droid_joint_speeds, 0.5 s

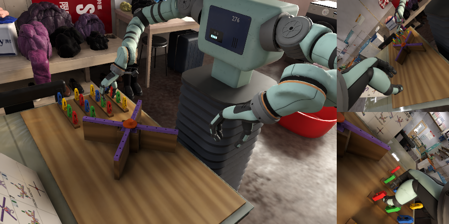R joints 15 69 -46 117 38 -60 81, 392 -316 107, 0 0 -100, 100 -1 0, 15, tips 13 19 104, 13 58 105, 5 36 63. L joints 38 87 -33 103 142 -78 -28, 416 336 341, 0 -1 -100, -34 94 -1, 31, tips 12 -18 104, 18 -61 105, 4 -62 105. Torso joints 359. Base. Camera 831 577 703, -56 -62 -55, -78 62 9

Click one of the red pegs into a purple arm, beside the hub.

[-0.01, -0.02, 0.00, -0.02, -0.03, 0.02, -0.01, 0.81, 0.000, 0.000, 0.000, 0.000, 0.000, 0.000, 0.000, 0.000, 0.000, 0.00, 0.00, 0.00, 0.00, 0.00, 0.00, 0.00, 0.62, 0.000, 0.000, 0.000, 0.000, 0.000, 0.000, 0.000, 0.000, 0.000, 0.000, 0.000, 0.000, 0.000]
